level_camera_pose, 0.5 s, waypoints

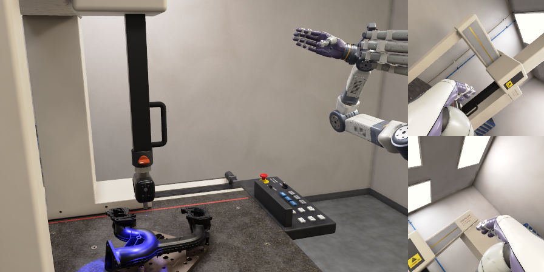R 359 3 1290, -88 -10 -47, -41 -36 84, 96, tips 15 -12 123, 21 106 124, 4 106 125, -13 107 122, -28 104 102. L 346 9 688, -35 -4 94, 93 9 35, 96, tips 15 12 123, 21 -106 124, 4 -106 125, -13 -107 122, -28 -104 102. Base. Camera 718, 0 26 97, 100 1 0
R590501572412490453459464584096t500500500i500500500m500500500r500500500l500500500 L587502422465496594593509535096t500500500i500500500m500500500r500500500l500500500 B500500500

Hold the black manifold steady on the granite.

B500459481
